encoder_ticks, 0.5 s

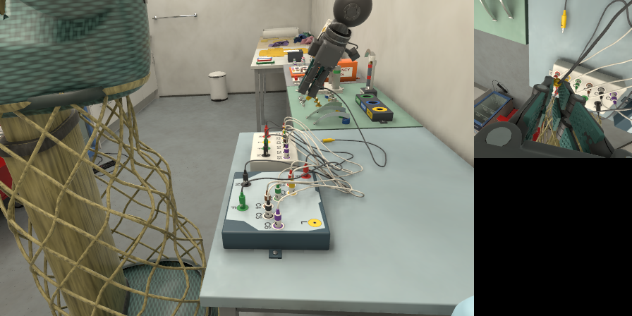R joints 126 -6 7 109 38 -38 -7, 613 -28 196, -30 38 -88, -35 -90 -27, 11. Torso joints 822. Base. Camera 290 -896 424, 10 90 -43, 99 -15 -7
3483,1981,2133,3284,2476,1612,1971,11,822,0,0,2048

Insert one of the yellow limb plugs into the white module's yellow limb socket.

3479,2165,2308,3539,2603,2124,1724,0,822,0,0,2048
